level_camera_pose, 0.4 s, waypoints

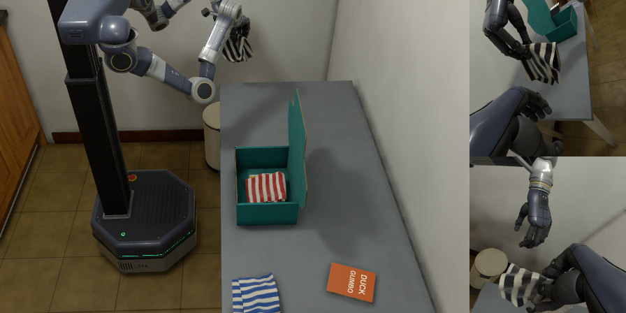R -3 976 1710, 3 99 14, 22 -14 97, 1, tips 15 37 126, 21 53 126, 4 52 127, -13 47 122, -27 48 109. L -58 1045 1859, 3 100 -5, -54 6 84, 47, tips 16 -16 125, 21 -77 125, 4 -77 125, -13 -78 122, -28 -80 109. Base. Camera 2044, 0 69 72, 100 0 0
R499744677503599514522486597001t500500500i500500500m500500500r500500500l500500500 L486761715503600495446506584047t500500500i500500500m500500500r500500500l500500500 B500500500

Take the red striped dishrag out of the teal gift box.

R513779667500599511501489599000t502524491i499487495m501491495r500501500l500501500 Lt500501500i500501500
